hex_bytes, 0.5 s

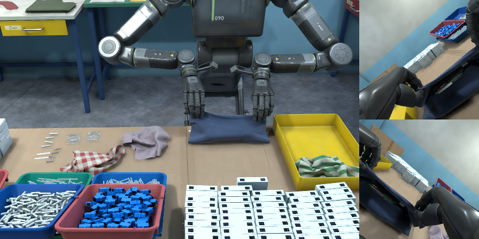R 64 714 1175, 7 88 -47, 14 -47 -87, 0, tips 15 43 123, 21 54 125, 4 53 124, -13 49 122, -27 52 109. L 268 722 1160, -6 88 -47, 11 48 87, 0, tips 16 -46 121, 21 -59 125, 4 -57 124, -12 -55 122, -28 -57 109. Base. Camera 808, -1 53 85, 100 1 0

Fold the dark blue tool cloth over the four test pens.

81374E8627C181180AFFF80080080080080080080080080080080080080080080081988583686480D7F7FFF800800800800800800800800800800800800800800800800800800
